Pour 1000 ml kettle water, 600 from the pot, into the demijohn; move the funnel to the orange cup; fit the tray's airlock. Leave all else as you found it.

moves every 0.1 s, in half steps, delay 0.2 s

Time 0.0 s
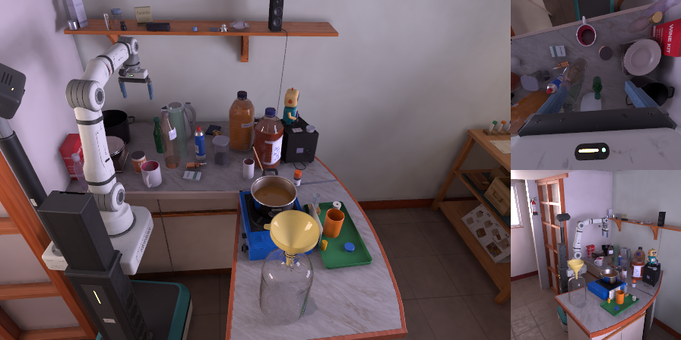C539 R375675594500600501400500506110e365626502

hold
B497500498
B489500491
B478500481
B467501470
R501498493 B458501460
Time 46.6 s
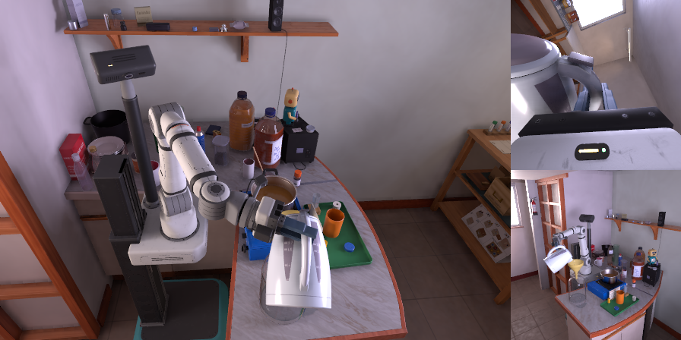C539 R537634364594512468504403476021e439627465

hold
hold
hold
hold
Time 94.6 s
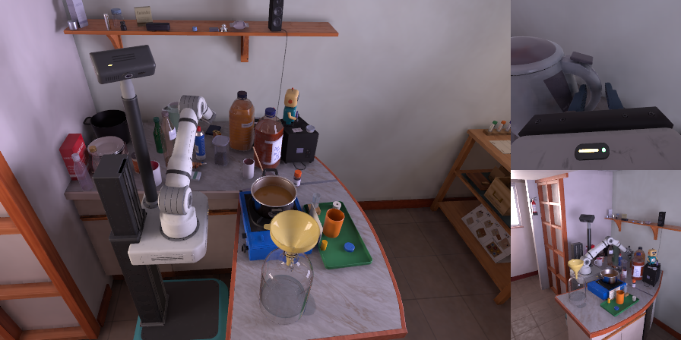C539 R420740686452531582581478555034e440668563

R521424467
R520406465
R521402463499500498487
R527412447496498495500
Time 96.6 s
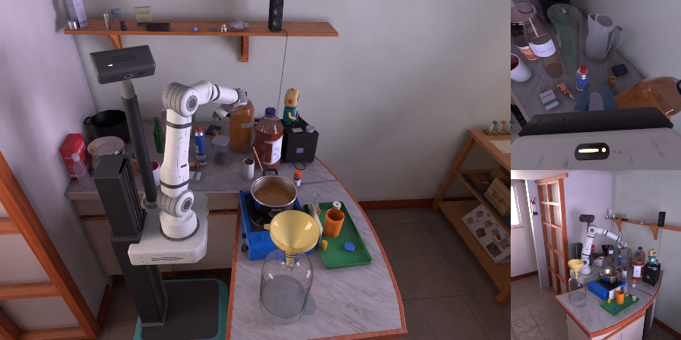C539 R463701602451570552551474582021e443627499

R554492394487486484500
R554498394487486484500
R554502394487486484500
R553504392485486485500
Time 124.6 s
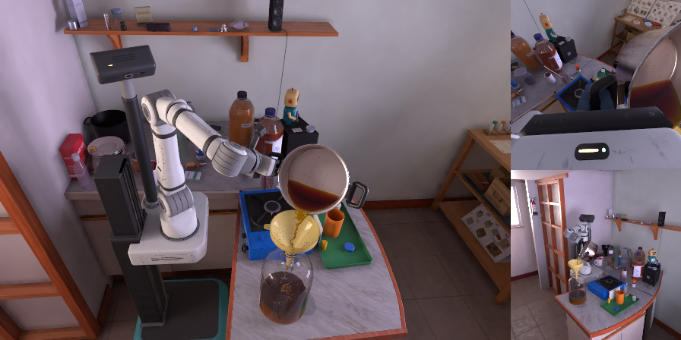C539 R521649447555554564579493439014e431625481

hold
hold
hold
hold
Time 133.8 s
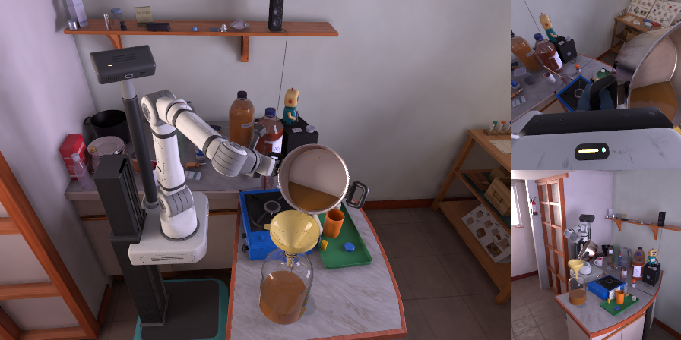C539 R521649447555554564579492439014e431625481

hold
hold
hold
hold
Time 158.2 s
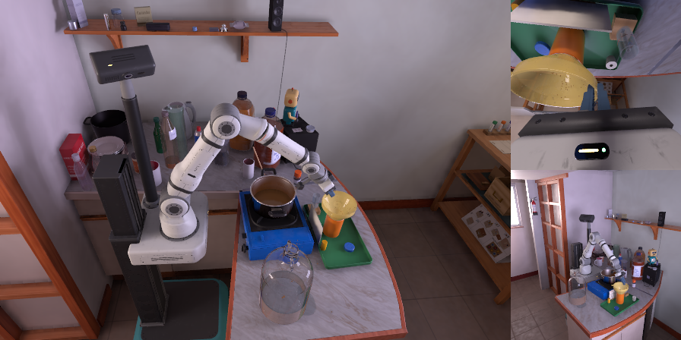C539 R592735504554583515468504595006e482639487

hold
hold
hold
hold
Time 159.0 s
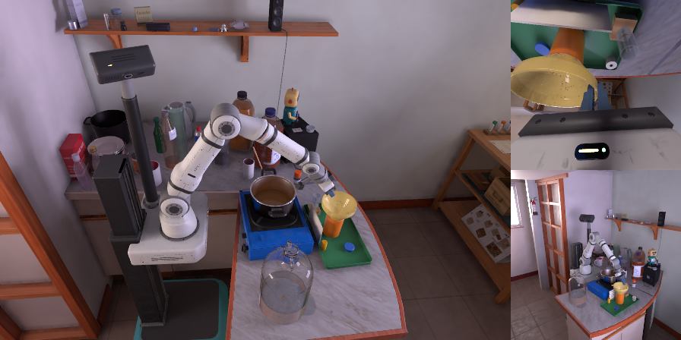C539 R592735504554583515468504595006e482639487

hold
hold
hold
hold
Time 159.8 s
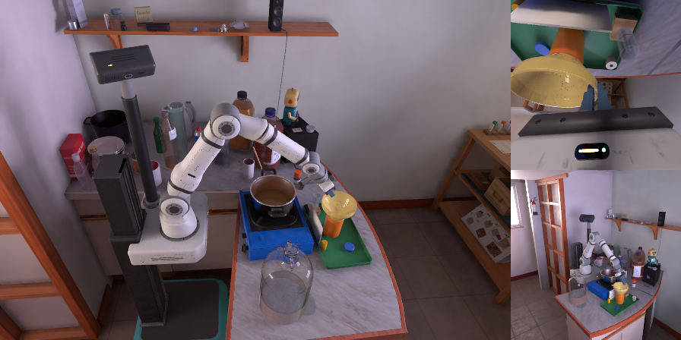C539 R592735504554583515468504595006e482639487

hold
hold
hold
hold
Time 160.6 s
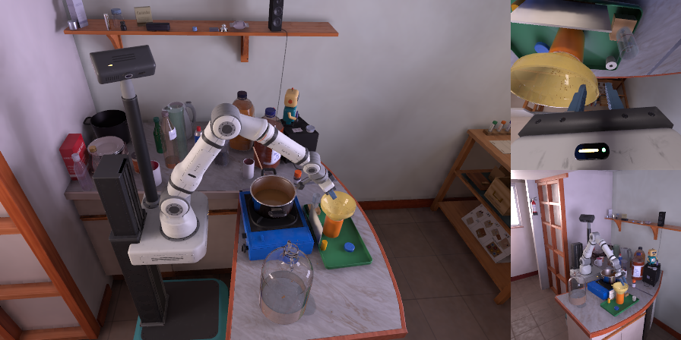C539 R592736504553583515468503595036e482639487

hold
hold
hold
hold
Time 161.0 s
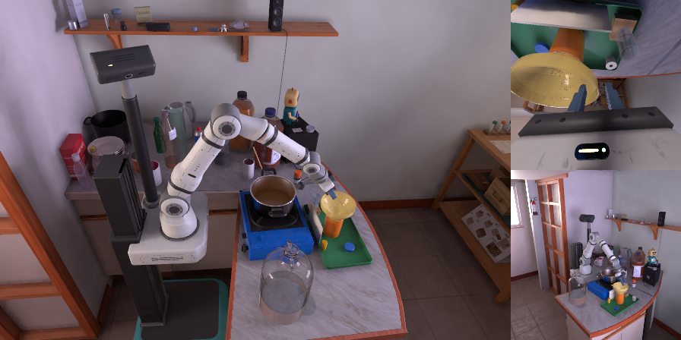C539 R592736504553583515468503595036e482639487

hold
R495474498
R488448498502502499520
R488440507503508503500
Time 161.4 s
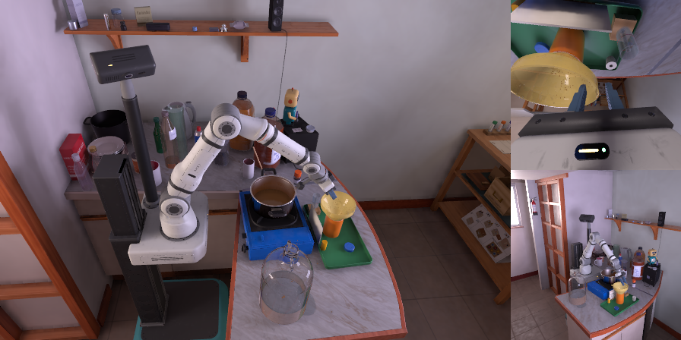C539 R592734504553583515468503595036e481639487

R491454519507518510500
R496472532510526513500
R500480539511532515500
R498484540508534514500
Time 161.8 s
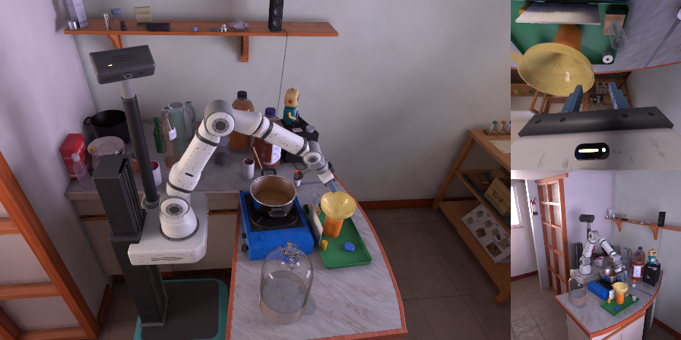C539 R590724508550585513479498598056e477636488

R500486539506536515500
R503494536506538513500
R507500532504538509500
R510514528501538508500
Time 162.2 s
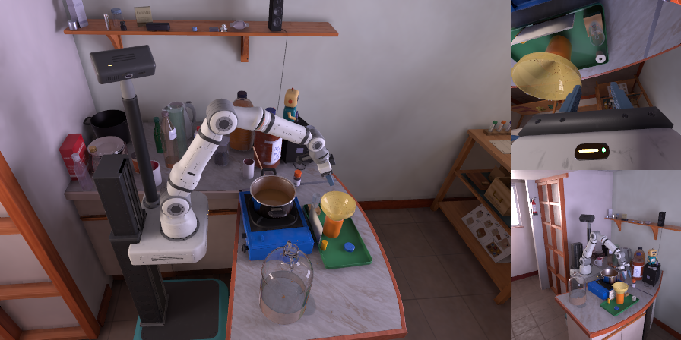C539 R590722516544590506504491600056e479638492

R515526524500538509500
R521538517497538508500
R526546515496538506500
R529554511493538505500
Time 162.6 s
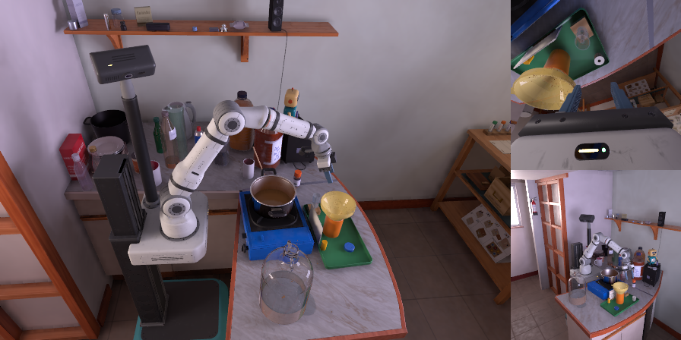C539 R593726521538592494531493595056e486643498

R530562509493538503500
R534568507492538501500
R535572505491538500500
R537572504491538495500
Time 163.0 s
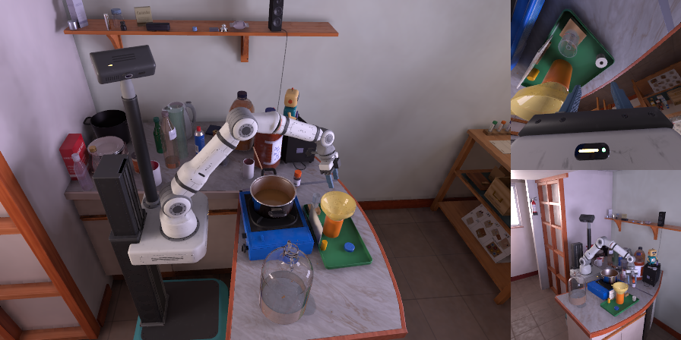C539 R599739523532593480556498583056e498654505

R535572505491536493500
R532564504492534491500
R528554503492528491500
R517532504495516493500
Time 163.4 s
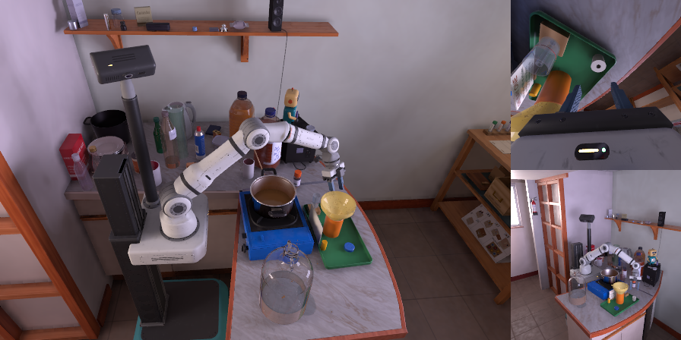C539 R607753523528590466575501566056e509669511

R505512502
hold
R499498498
hold
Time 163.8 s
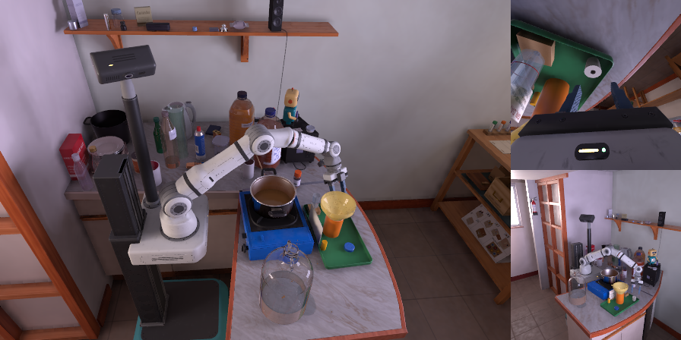C539 R609757524528588462580500560056e511674513

hold
hold
R503518492
R506538484
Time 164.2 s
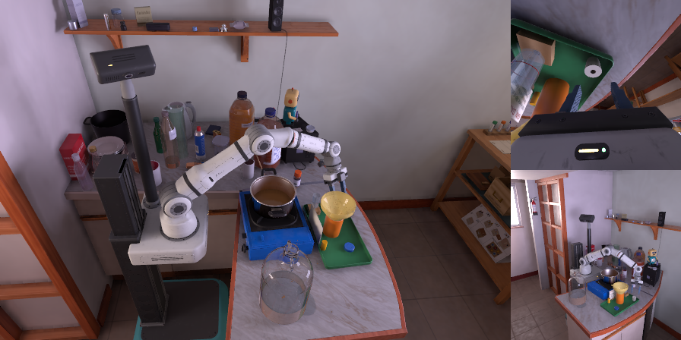C539 R609757524528588463580500560056e511674513

R508550483500502500500
R504544489
R502538495
R499532498
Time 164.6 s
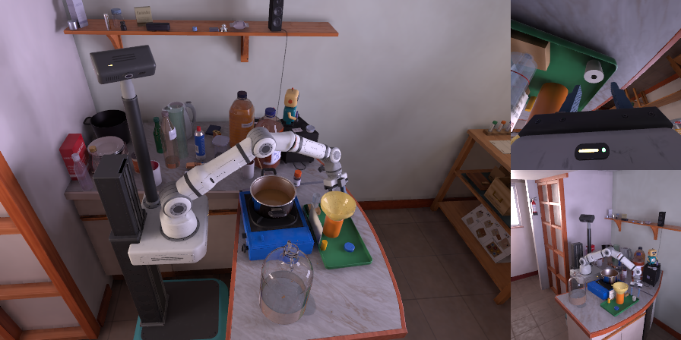C539 R610766521528588462580500559056e514678512

R499520498
R500506500
hold
R500500500500500500460
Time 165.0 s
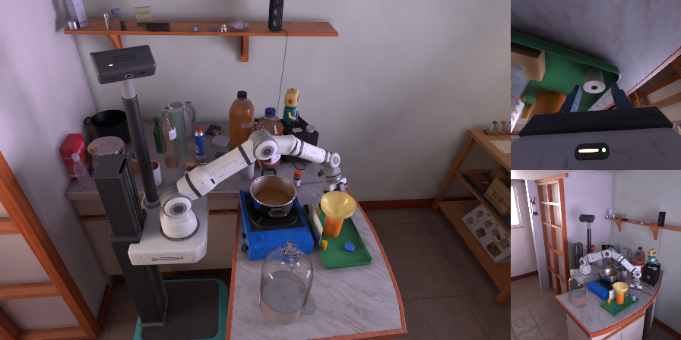C539 R610770521528588462581500559056e515680513

R500500500500500500460
R500500500500500500460
R500498500500500500460
R500500500500500500460
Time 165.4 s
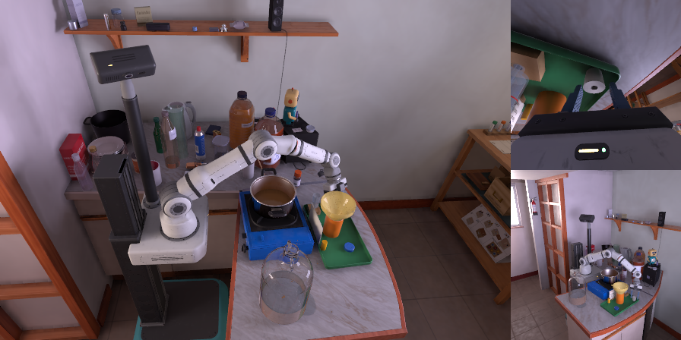C539 R610770521528588462581500559041e515680513

hold
hold
hold
hold
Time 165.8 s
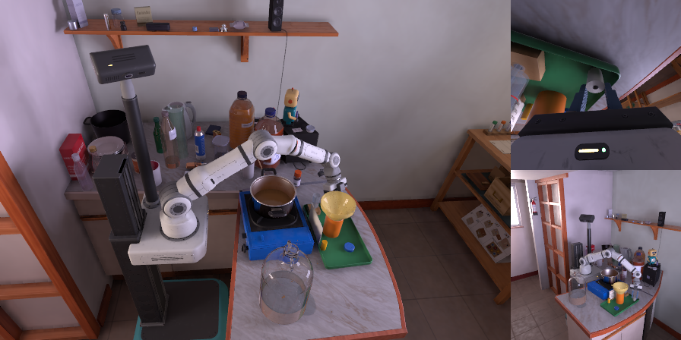C539 R610770521528588462581500559032e515680513

hold
hold
hold
hold
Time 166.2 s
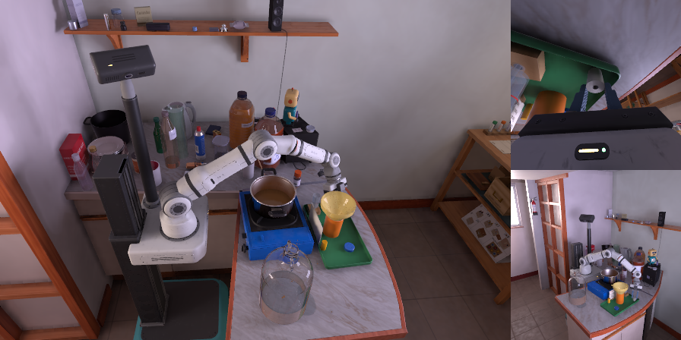C539 R610770521528588462581500559032e515680513

hold
hold
hold
hold
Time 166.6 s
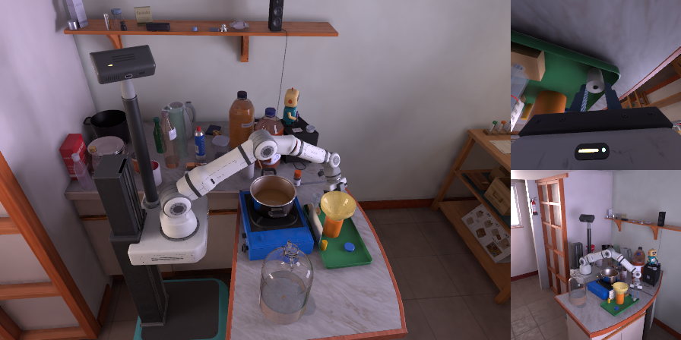C539 R610770521528588462581500559032e515680513

hold
hold
hold
R498496501
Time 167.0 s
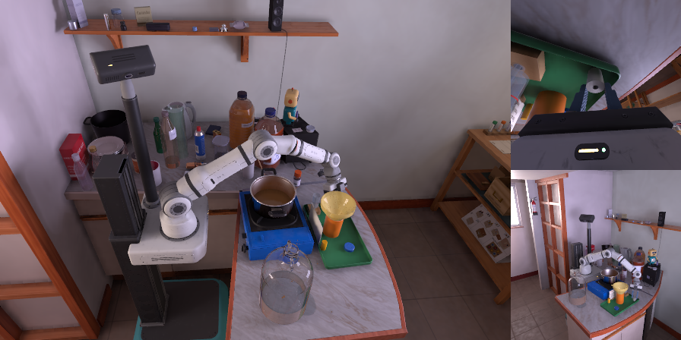C539 R610770521528588462581500559032e515680513

R498476501
R497450503
R494422507
R490408511
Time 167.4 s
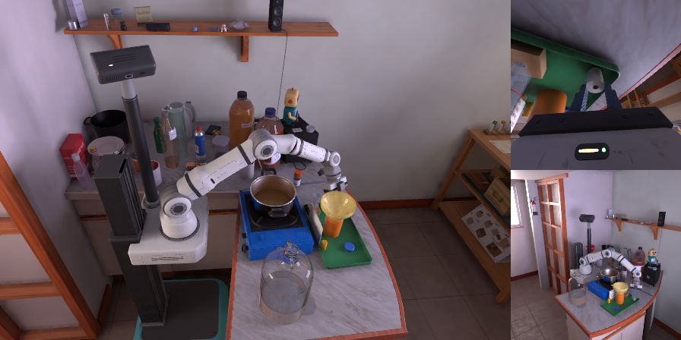C539 R610766521528588462580500559032e514678512

R492396512
R495392509
R496386502
R495384493
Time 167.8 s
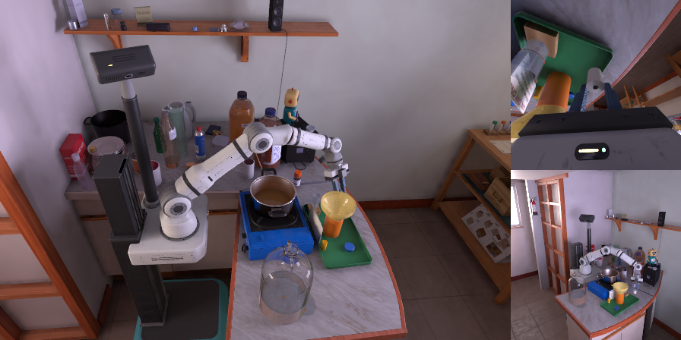C539 R609746523528588462580500559032e509670512

R486388473500498500500
R473400453500496500500
R458422429500494500500
R447442414500494500500
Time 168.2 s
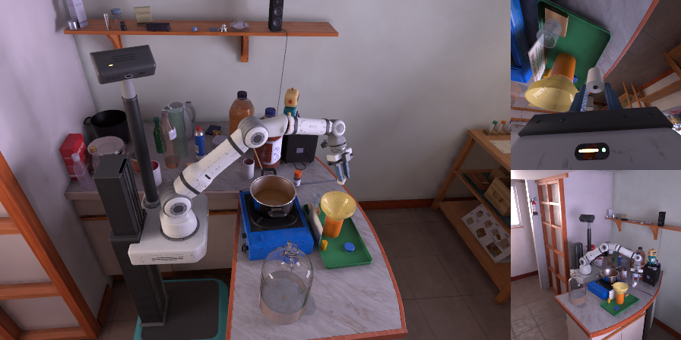C539 R606723518529588463579500561032e503660508

R443458405500492500500
R443462403500492500500
R442464401499492503500
R440466402499492503500
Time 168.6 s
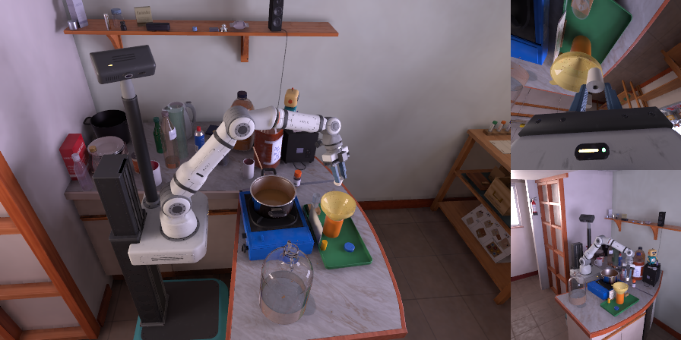C539 R595713500531588465576499565032e489645497

R443466403500492500500
R443464403500494500500
R440464402500494500500
R440466402499492503500
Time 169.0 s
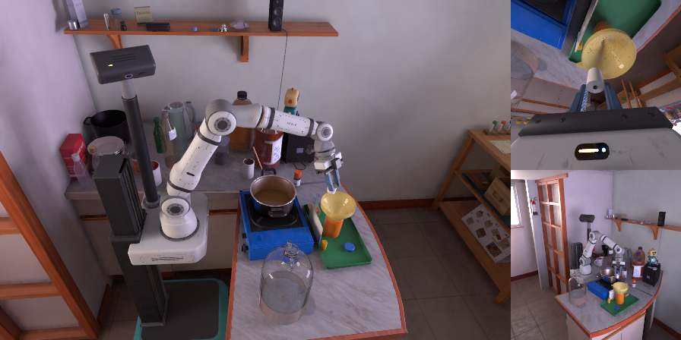C539 R583706480533588467572499569032e474635487

R442466401498492501500
R443464403500492500500
R443466403500492500500
R441466404500492500500
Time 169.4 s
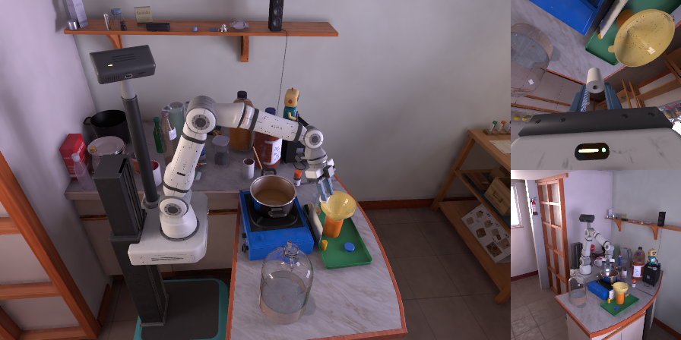C539 R571700459535588468568500573032e460629481

R440466402499494503500
R442464401499494503500
R443466403500492500500
R443468403500492500500
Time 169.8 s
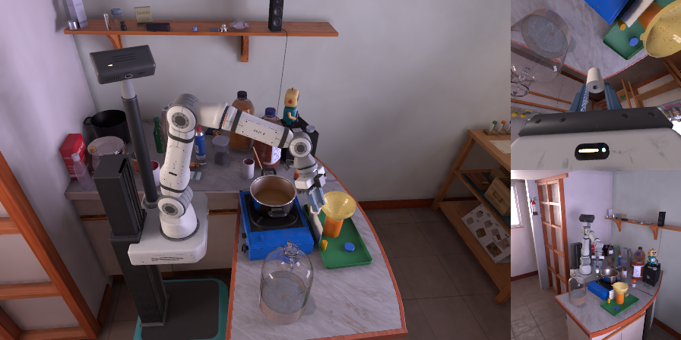C539 R559693439536588470564500577032e449627477

R442472407500494500500
R448478416498496501500
R456494430
R464506446
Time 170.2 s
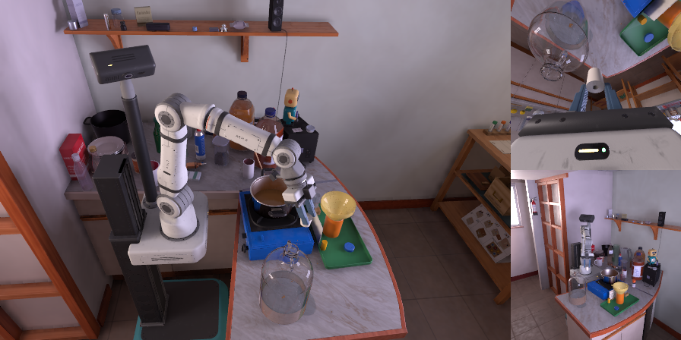C539 R548687420538588472560499580032e442626476

R478510470500500500500
hold
hold
R500500500
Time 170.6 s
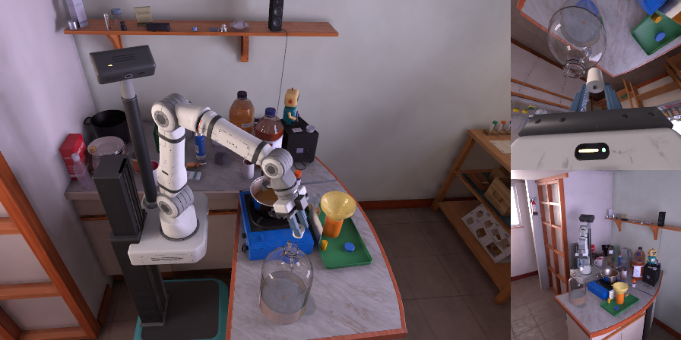C539 R543688413538588472559500580032e441626476

hold
hold
hold
R489498481
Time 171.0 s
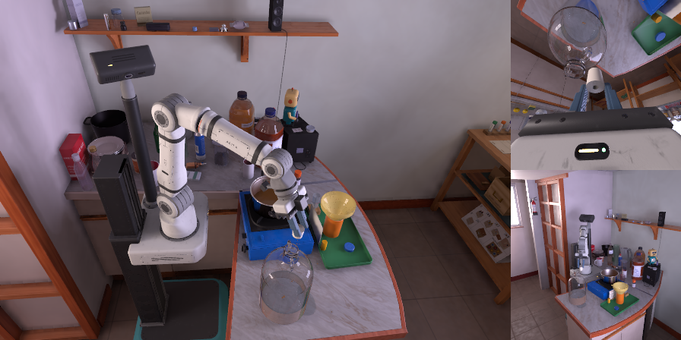C539 R543688413538588472559500580032e441626476

R478498459
R471500449
R474504455
R484512474
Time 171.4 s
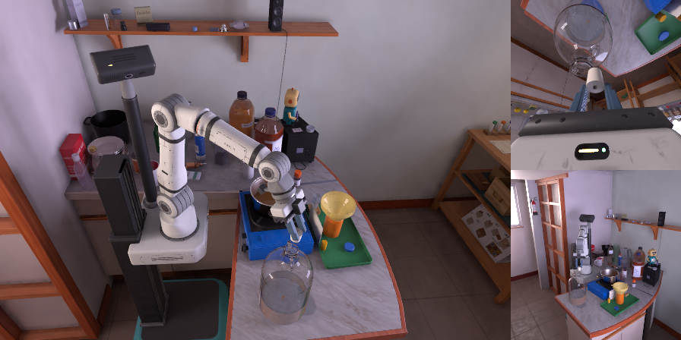C539 R539688407538588472559500581032e441626475

R493518490
R499518498
R500514500
R500518500
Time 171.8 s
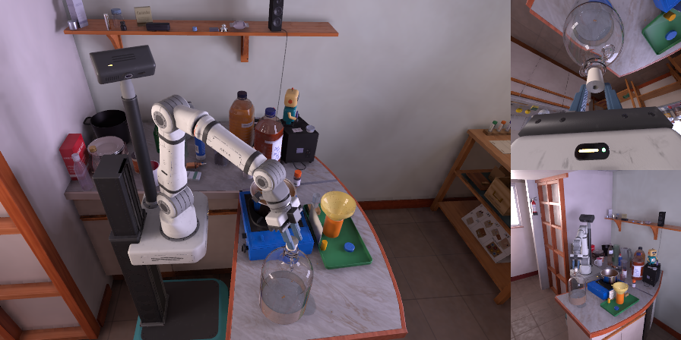C539 R537691403538588472559500580032e441626474

R501522502
R499530503
R499538503
R495536504
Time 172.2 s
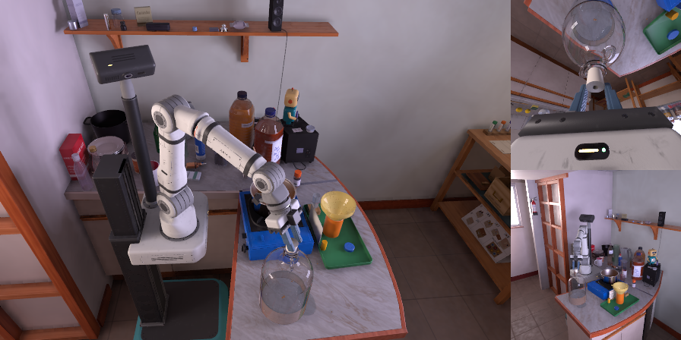C539 R538693403539587471559500580032e442626474

R497512503
R496504502
hold
hold
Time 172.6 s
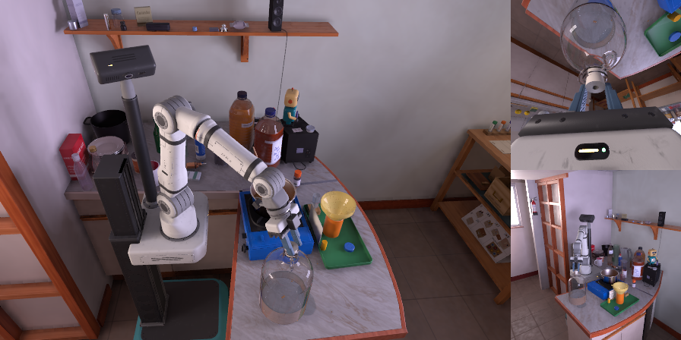C539 R538697403539588472560500580034e442626473

R498508501
R500514500
R502518499
R502524499
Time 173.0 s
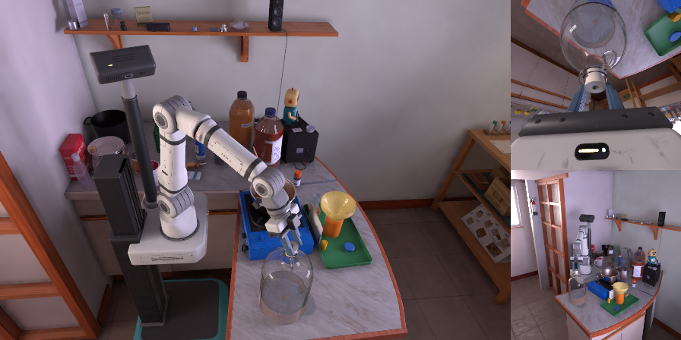C539 R538697403539588471560500580037e442626473

R503528497
R505532496
hold
hold
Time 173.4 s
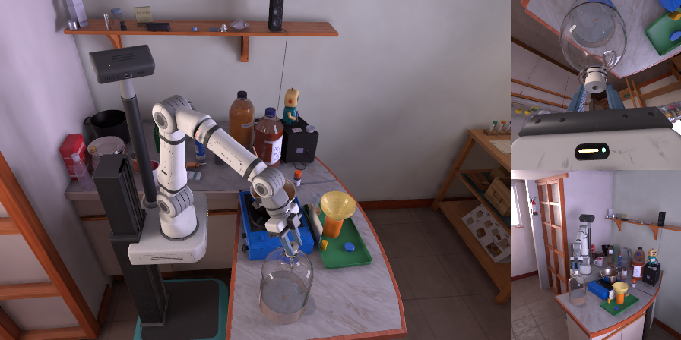C539 R538697403539587471560500580037e443626473

hold
R503524497
R502516499
R500506500
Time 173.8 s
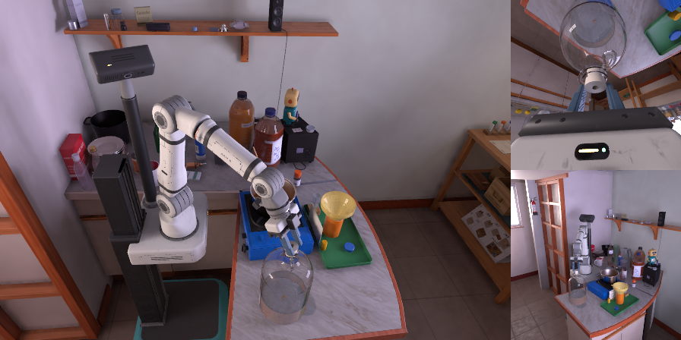C539 R538697403539587471560500580037e443626473

R500498500502498504500
R498496501
hold
hold
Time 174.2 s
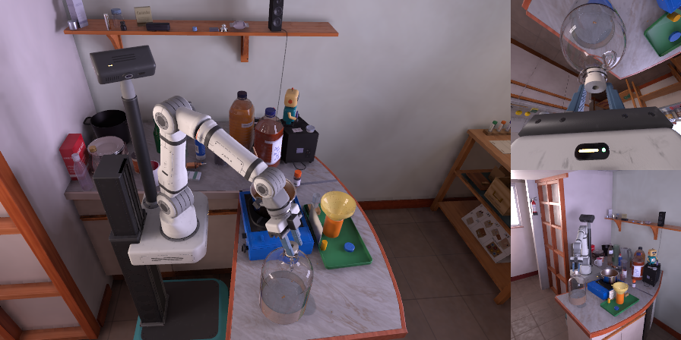C539 R538697403538588472560500580037e443626473

R500498500
R500500500500498500519
hold
hold
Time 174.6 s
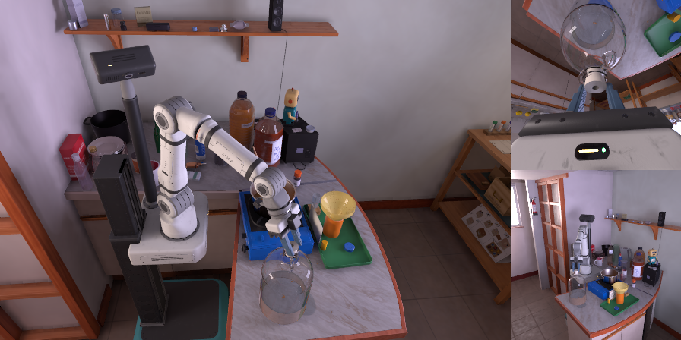C539 R538697403538588472560500580038e443626473

hold
hold
hold
R494476507
